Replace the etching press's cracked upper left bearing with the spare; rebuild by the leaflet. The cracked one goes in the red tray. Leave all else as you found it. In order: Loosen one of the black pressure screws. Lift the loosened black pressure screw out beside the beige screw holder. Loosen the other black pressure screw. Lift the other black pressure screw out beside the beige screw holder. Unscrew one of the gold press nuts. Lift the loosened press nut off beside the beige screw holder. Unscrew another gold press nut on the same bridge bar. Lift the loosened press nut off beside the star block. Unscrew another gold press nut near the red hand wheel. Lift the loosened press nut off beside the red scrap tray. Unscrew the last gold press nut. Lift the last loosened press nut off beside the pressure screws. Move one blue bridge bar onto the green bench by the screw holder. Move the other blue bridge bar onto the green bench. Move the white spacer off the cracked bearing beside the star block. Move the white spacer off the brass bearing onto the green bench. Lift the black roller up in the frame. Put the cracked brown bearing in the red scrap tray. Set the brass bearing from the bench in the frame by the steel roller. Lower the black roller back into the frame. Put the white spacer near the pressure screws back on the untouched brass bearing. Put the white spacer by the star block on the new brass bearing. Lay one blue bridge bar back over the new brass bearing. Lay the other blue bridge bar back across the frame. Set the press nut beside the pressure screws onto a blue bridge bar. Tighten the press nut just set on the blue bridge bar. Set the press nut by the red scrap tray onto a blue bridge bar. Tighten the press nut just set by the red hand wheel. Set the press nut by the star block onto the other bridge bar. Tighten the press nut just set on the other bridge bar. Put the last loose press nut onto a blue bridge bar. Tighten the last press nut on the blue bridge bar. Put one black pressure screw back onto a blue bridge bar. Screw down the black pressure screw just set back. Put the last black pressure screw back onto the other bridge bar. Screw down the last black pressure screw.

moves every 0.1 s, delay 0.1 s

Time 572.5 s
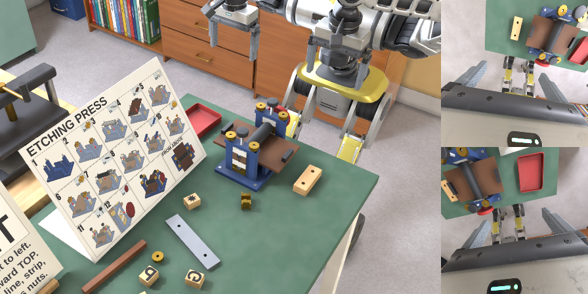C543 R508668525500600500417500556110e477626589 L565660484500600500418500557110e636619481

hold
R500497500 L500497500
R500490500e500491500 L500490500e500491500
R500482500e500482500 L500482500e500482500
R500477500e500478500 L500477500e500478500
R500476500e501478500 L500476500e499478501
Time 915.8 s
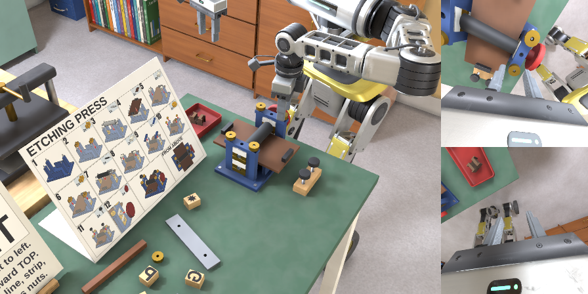C543 R490683569500600500434500575048e476628640 L540696498500600500536500593038e598633454

L510497472500460500500
L514509458500456500500
L516518450500458500500e538511495
L517524450500461500500e535513497
L515525456500465500500e527512499
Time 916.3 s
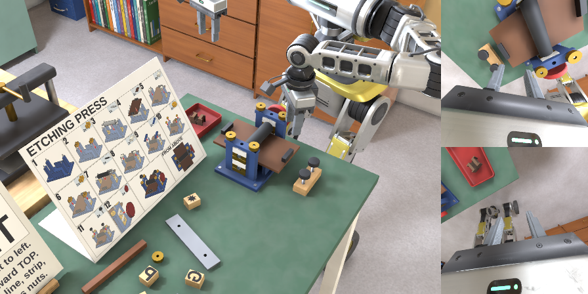C543 R490682569500600500434500575048e476628640 L547699478500600500465500594042e616638452

L513524464500468499500
L509521472499470500500
L506518482499473500500
L503513491500479500500
L501507497500489500500
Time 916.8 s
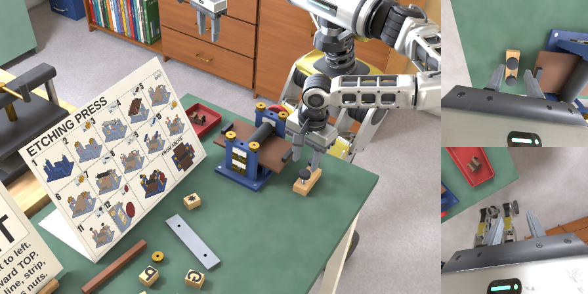C543 R490682569500600500434500575048e476628640 L552712462500600500418500558042e622643451

hold
hold
hold
L500509500
L500517500
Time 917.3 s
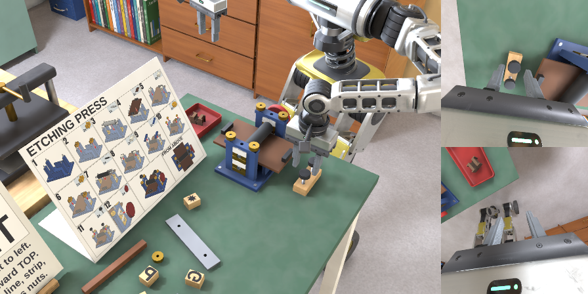C543 R490682569500600500434500575048e476628640 L552713462500600500417500555042e622643451

L500516500
L500510500
L500505500
L500502500500500500460
L500500500500500500460
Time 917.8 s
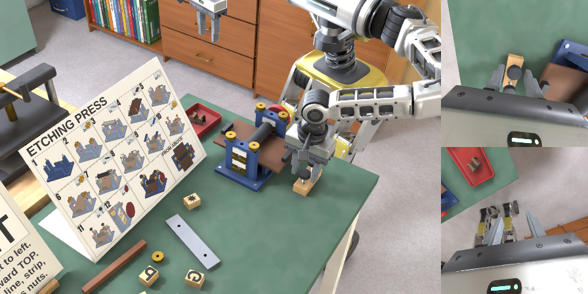C543 R490682569500600500434500575048e476628640 L552719462500600500417500555040e621645451

L500500500500500500460
hold
L500499500
L500494500
L500488500
L500483500
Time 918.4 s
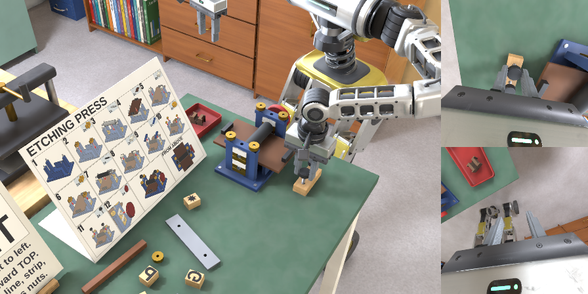C543 R490682569500600500434500575048e476628640 L552716462500600500417500555028e622645451

L500481500500496500500
L498480500500476500500e500490501
L496480501500455500500e497489501
L493480502500446499500e493491500
L490480503500444500500e491491500
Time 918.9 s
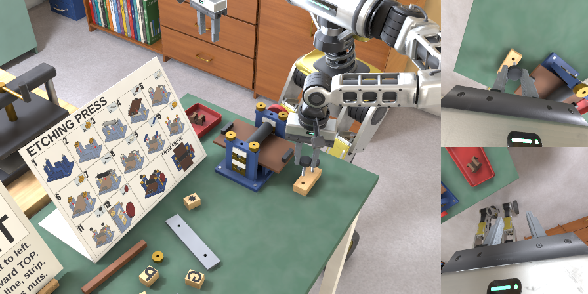C543 R490682569500600500434500575048e476628640 L550704463500600500400500493028e621640452

L486480504500443500500e486487501
L483481505500443500500
L481481505500443500500
L480481506500443500500
L478482506500443500500e479485504
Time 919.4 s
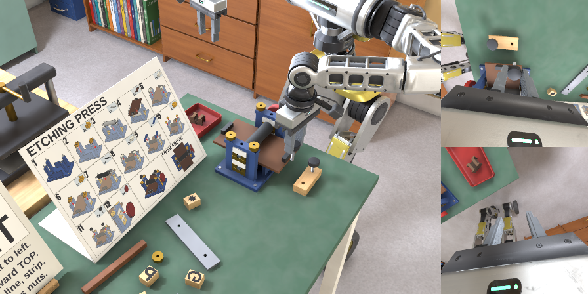C543 R490682569500600500434500575048e476628640 L542695465501600500449500414028e612634452

L476482506500443501500e478485505
L476484507500443501500e477486506
L476486507500443500500e476486507
L476488506500443500500e476485509
L477489506500443500500
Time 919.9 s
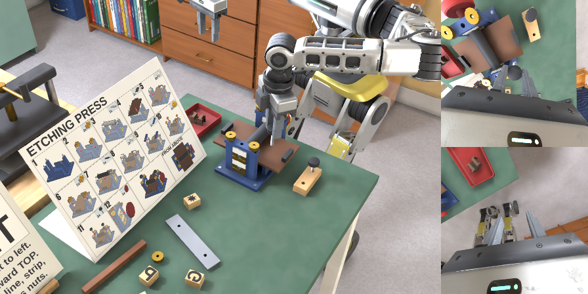C543 R490683569500600500434500575048e476628640 L527686469500600500560500420028e599626456

L478491506500443500500
L479494506500443500500
L480497506500444500500
L482499505500444500500
L485503504500443500500
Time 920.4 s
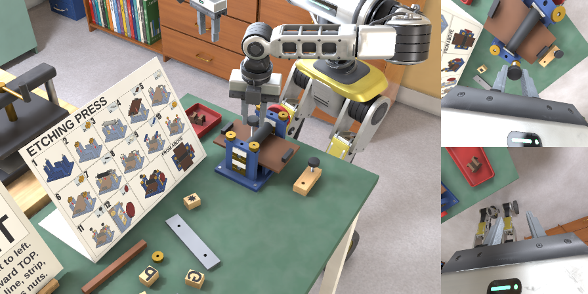C543 R490682569500600500434500575048e476628640 L517684472500600500600500504028e588621461

L488506503500443501500e488491509
L492510502500443500500
L495511501500447500500
L497510501500467500500
L499507501500488500500
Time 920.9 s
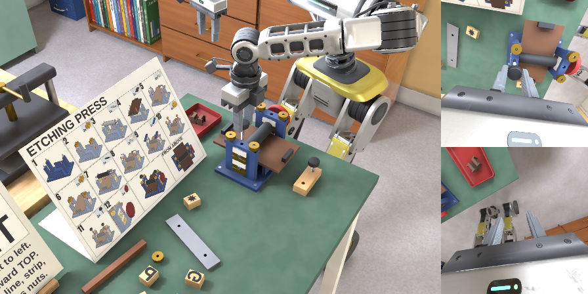C543 R490682569500600500434500575048e476628640 L513689473500600500556500583028e583618465

L501504500
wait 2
L500500500
hold
L500502500
L499504500
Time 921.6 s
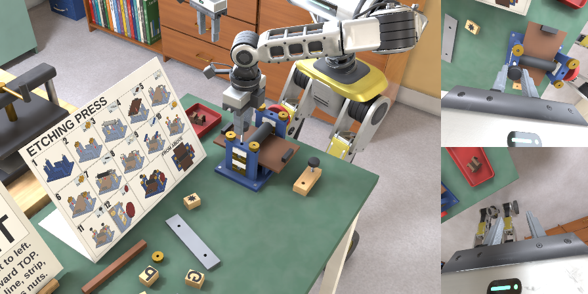C543 R490682569500600500434500575048e476628640 L513690473500600500556500583028e583619465

L500506500
L500506500
L500506500
L500506500
hold
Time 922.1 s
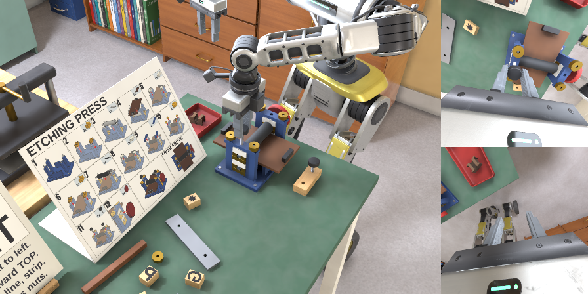C543 R490682569500600500434500575048e476628640 L513693473500600500556500583028e583620464

L500502500
hold
hold
L500502500500524500500
L500502500500548500500
L500502500500557500500
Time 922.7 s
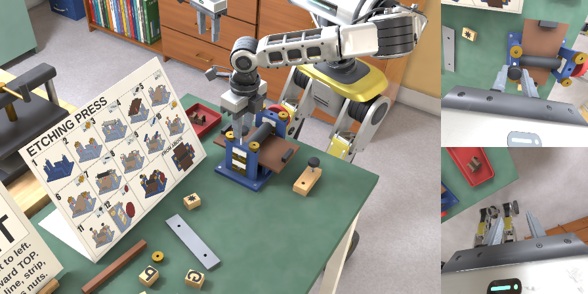C543 R490682569500600500434500575048e476628640 L513693473500600500581500559028e583622463

L500502500499558500500
L500502500500559500500
L500502500500559500500e501507497
L500502500500559500500
L500502500500559500500
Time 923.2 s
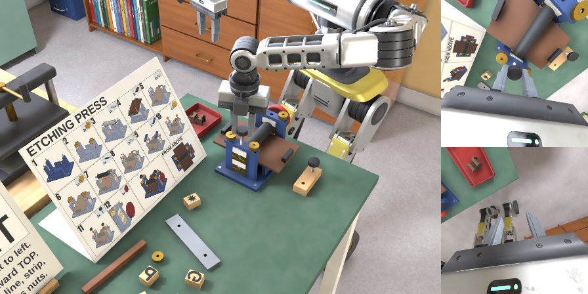C543 R491682569500600500434500575048e476628640 L513693473500600500585500447028e583626461

L500502500500558500500
L500502500500558500500
L500502500500559500500
L500502500500559500500e501505498
L500502500500559500500
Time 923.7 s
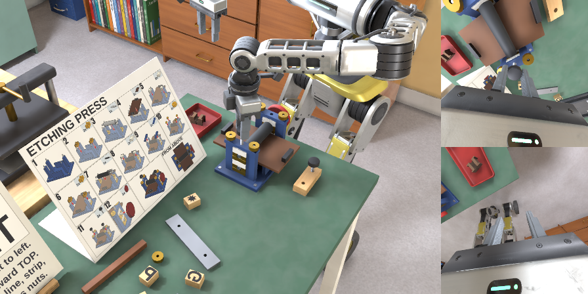C543 R490682569500600500434500575048e476628640 L513693473500600500503500400028e584630460

L500502500500559500500
L500502500500558500500
L500502500500558500500
L500502500500559500500
L500502500500559500500e500504499
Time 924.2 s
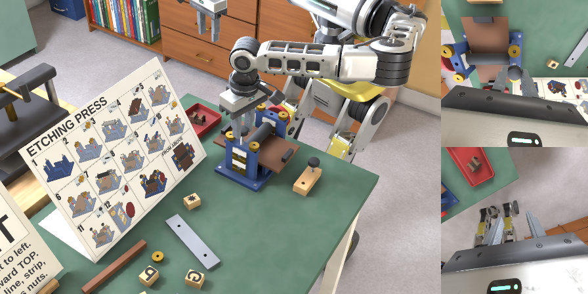C543 R491682569500600500434500575048e476628640 L513693473500600500408500460028e584634459

L500502500500559500500
L500502500500559500500
L500502500500558500500
L500502500500558500500
L500502500500559500500e499502500
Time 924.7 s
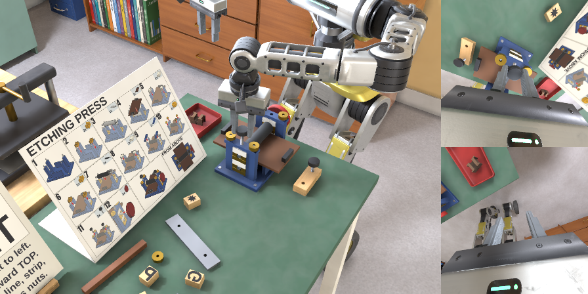C543 R491682569500600500434500575048e476628640 L513693473500600500416500554028e584637458

L500502500500559500500
L500502500500559500500
L500502500500555500500
L500502500500534500500
L500502500500513500500
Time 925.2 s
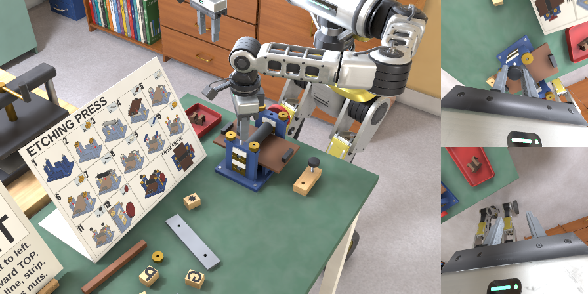C543 R491682569500600500434500575048e476628640 L513693473500600500495500600028e584638458

hold
hold
L500501500500475500510
L500500500500450500509
L500500500500441500500e500494501
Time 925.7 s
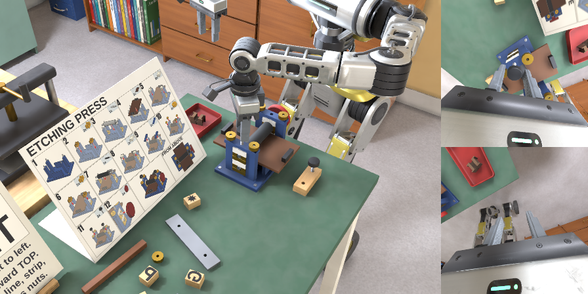C543 R490682569500600500434500575048e476628640 L513693473500600500461500592037e584638458

L500499500500441500500
L500499500500440500500
L500500500500440500500
L500500500500441500500e501494501
L500500500500441500500
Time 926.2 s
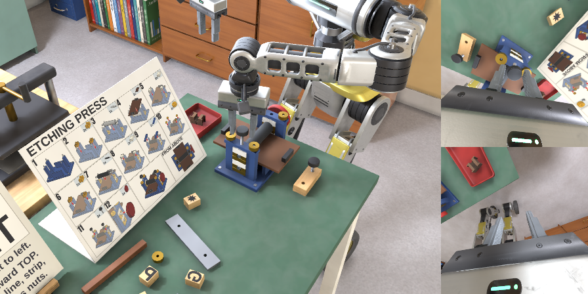C543 R490682569500600500434500575048e476628640 L513693473501600500400501505037e584635459

L500500500500440500500
L500500500500440500500
L500500500500441500500e500492502
L500500501500441500500
L500500501500440500500
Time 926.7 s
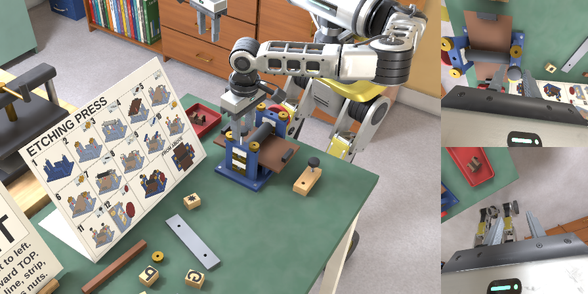C543 R490682569500600500434500575048e476628640 L513693473500600500452500412037e584632459

L500500500500440500500
L499500500500441500500
L500500500500441500500e500491503
L500500500500440500500
L500500500500440500500
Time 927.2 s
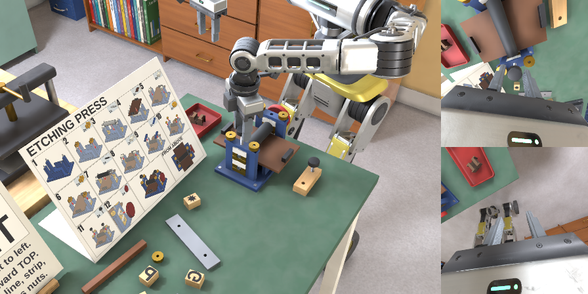C543 R490682569500600500434500575048e476628640 L513693473500600500558501418037e584628461

L500500499500440500500
L500500500500441500500
L500500500500441500500
L500500500500440499500e498489505
L500500500500440499500
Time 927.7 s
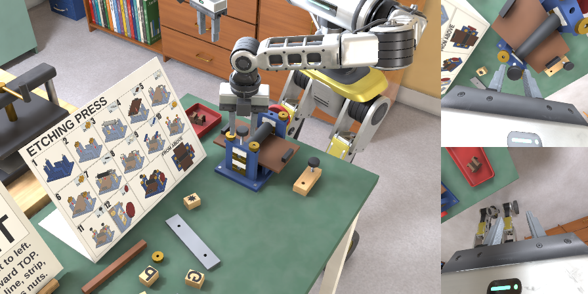C543 R490682569500600500434500575048e476628640 L513693473500600500599500517037e583624462

L500499500500449500463
L500500500500490500500
L500500500500534500500
L500500500500555500500
L500500500500560500500
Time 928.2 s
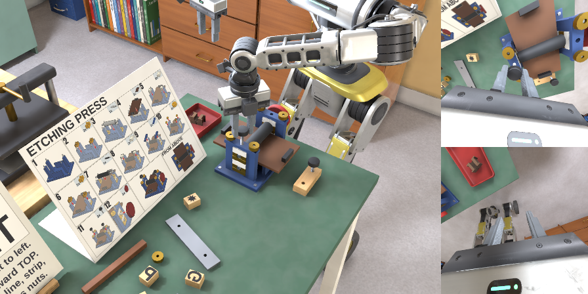C543 R490682569500600500434500575048e476628640 L513693473500600500600500501028e583625462

L500500500500560500500e502506497
L500500500500559500500
L500500500500559500500
L500500500500559500500
L500500500500559500500
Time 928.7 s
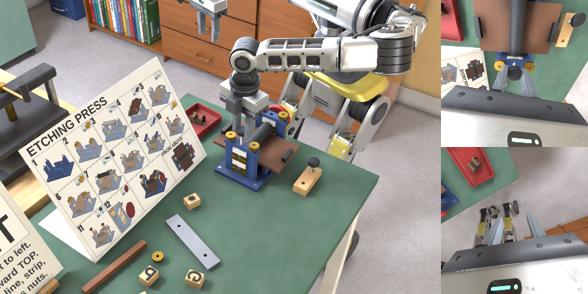C543 R490682569500600500434500575048e476628640 L513693473500600500555500416028e583629460

L500500500500559500500
L500500500500560500500e502505498
L500500500500560500500
L500500500500559500500
L500500500500559500500
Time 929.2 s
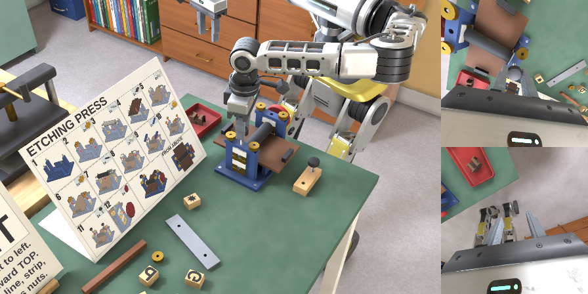C543 R490682569500600500434500575048e476628640 L513693473500600500449500414028e584633459

L500500501500559500500e500504499
L500500501500559500500
L500500501500560500500
L500500501500560500500
L500500501500559500500
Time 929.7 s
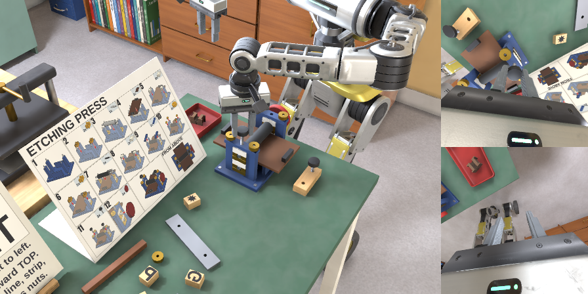C543 R490682569500600500434500575048e476628640 L513693473500600500400500508028e584636458

L500500501500559500500e499502500
L500500501500559500500
L500500501500559500500
L500500500500560500500
L500500500500556500500
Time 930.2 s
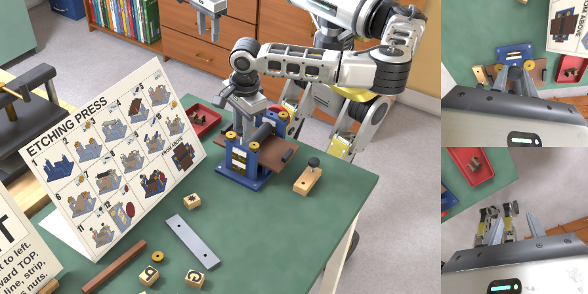C543 R490682569500600500434500575048e476628640 L513693473500600500473500596028e584638458

L500500500500534500500
L500500500500512500500
hold
hold
L500500500500475500510e499495501
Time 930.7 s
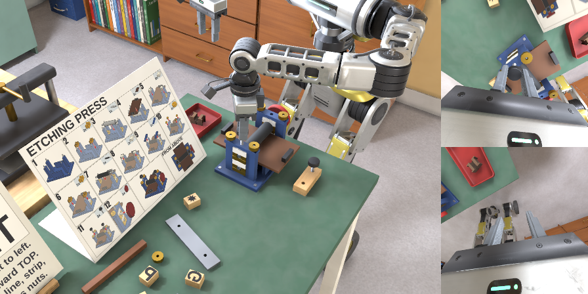C543 R490682569500600500434500575048e476628640 L513693473500600500493500600028e584639458

L500500500500450500509
L500500500500441500500
L500500500500441500500
L500500500500441500500
L500500500500440500500e501494501
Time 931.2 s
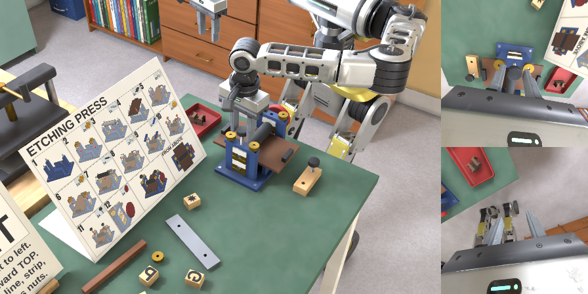C543 R490682569500600500434500575048e476628640 L513693473500600500411500545037e584637458

L500500500500440500500
L500500500500441500500
L500500501500441500500
L500500500500440500500e502493501
L500500500500440500500
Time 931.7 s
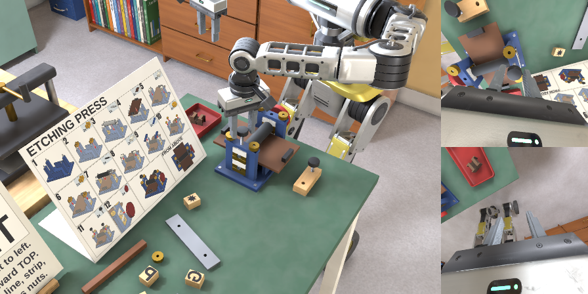C543 R490682569500600500434500575048e476628640 L513694473500600500421500439037e584634459

L500499500500441501500
L500500500500441501500
L500500500500440500500e500493502
L500500500500440500500
L500500500500441500500
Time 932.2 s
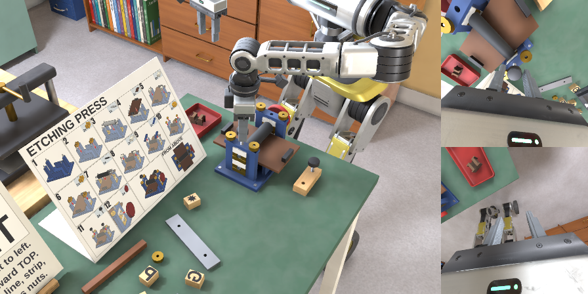C543 R490682569500600500434500575048e476628640 L513693473500600500531500405037e584631460

L500500500500441500500e499492503
L500500500500440500500
L500500500500440500500
L500500500500440500500e499490504
L500500500500441500500
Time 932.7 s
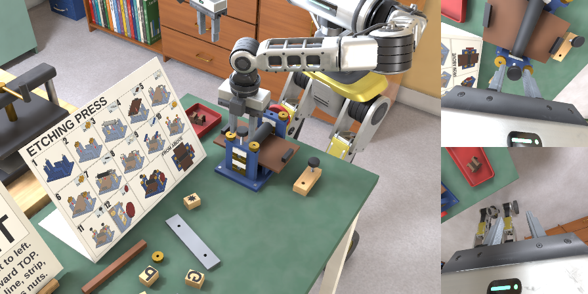C543 R490682569500600500434500575048e476628640 L513694473500600500597500475037e583626461

L500499500500441500500
L500500500500440500500
L500500500500448500463
L500500500500490500500
L500500500500535500500
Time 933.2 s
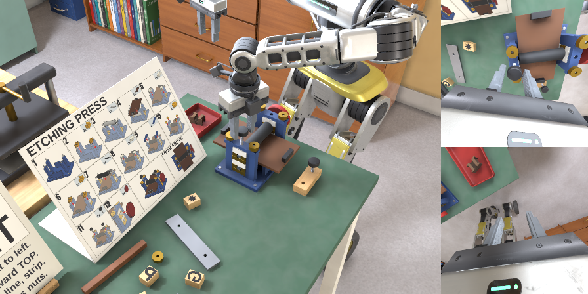C543 R490682569500600500434500575048e476628640 L513693473500600499585500553037e583623463

L500500500500556500500e502506497
L500500500500559500500
L500500500500560500500
L500500500500560500500
L500500500500560500500
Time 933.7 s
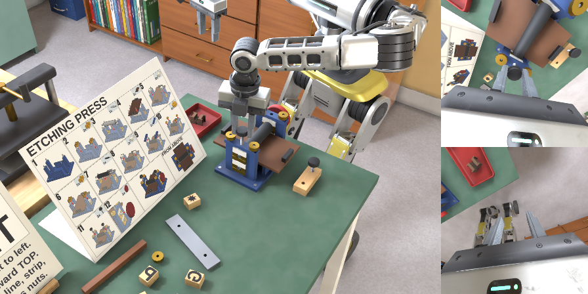C543 R490682569500600500434500575048e476628640 L513693473500600500586500450028e584628461

L500500500500559500500
L500500500500559500500e500505498
L500500500500560500500
L499500500500560500500
L499500500500560500500
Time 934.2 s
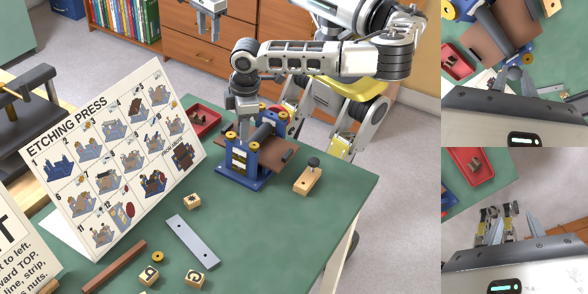C543 R490682569500600500434500575048e476628640 L513693473500600500493500400028e584632459

L499500500500560500500
L500500500500559500500e500505499
L500500501500559500500
L500500501500560500500
L500500501500560500500e501503499
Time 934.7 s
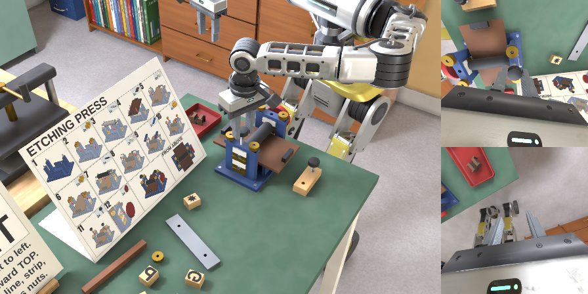C543 R490682569500600500434500575048e476628640 L513693473500600500407500463028e584635459

L500500501500560500500
L500500501500560500500
L500500501500560500500
L500500501500559500500
L500500501500559500500e502503499
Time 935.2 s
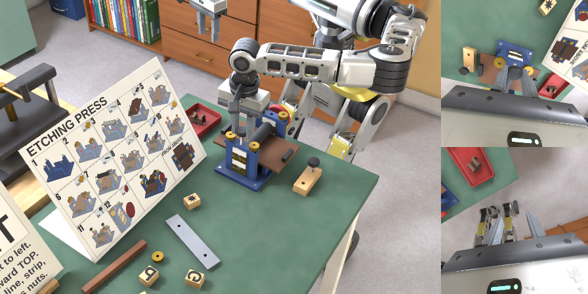C543 R490682569500600500434500575048e476628640 L513694473500600500426500567028e583638458

L500500501500560500500
L500500501500556500500
L501500500500535500500
hold
L501500500500502500500
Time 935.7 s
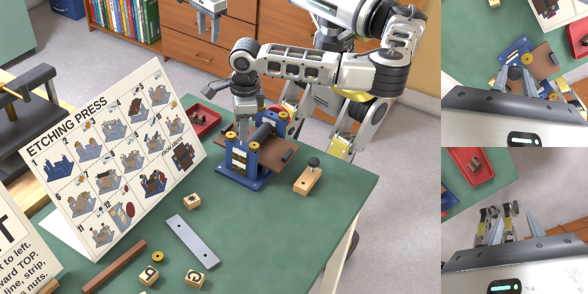C543 R490682569500600500434500575048e476628640 L513694473500600500493500600028e584639458

hold
hold
L500500500500475500510
L501500500500450500509e500494501
L500500500500441500500
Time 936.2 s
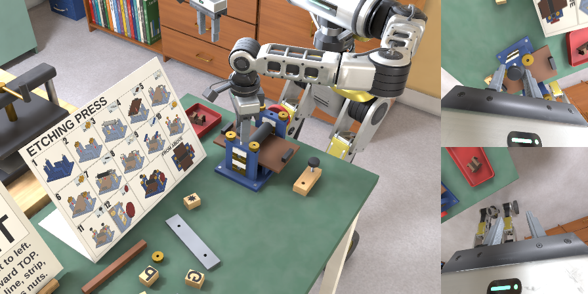C543 R490682569500600500434500575048e476628640 L513694473500600499448501586037e584638458

L500500500501440500500
L500500500501440500500
L500500500500440500500
L500500500500441500500e501493501
L500500500500441500500
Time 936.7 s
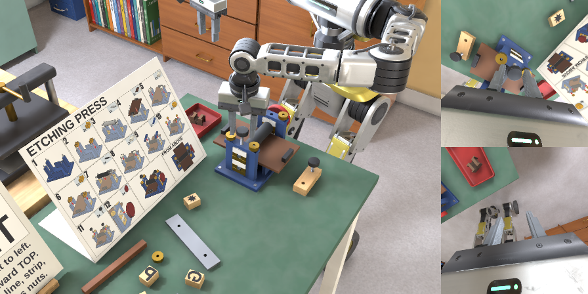C543 R490682569500600500434500575048e476628640 L513694473500600500400500502037e584636458

L500500500500440500500
L500500500500440500500
L500500500500441500500
L500500501500441500500e500492502
L500500500500440500500
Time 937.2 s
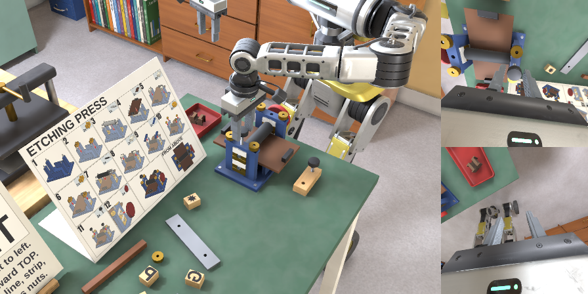C543 R490682569500600500434500575048e476628640 L513694473500600500465500406037e584633459

L500499500500440500500
L499500500500441500500
L499500500500441500500
L500500500500440500500e499491503
L500500500500440500500
